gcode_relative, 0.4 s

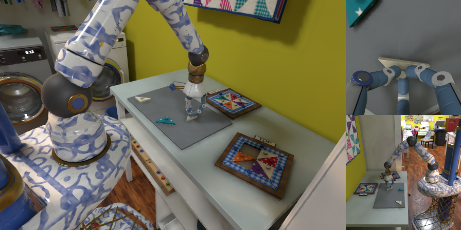R 496 -132 33, 0 0 -100, 100 0 0, 9, tips 0 -13 146, 11 6 146, -11 7 146. Base. Camera -168 -445 520, 70 43 -57, 55 -83 4

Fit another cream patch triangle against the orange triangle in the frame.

G91 G1 X-1.0 Y-1.7 Z22.6 A0.0 B0.0 C0.0 S0.0
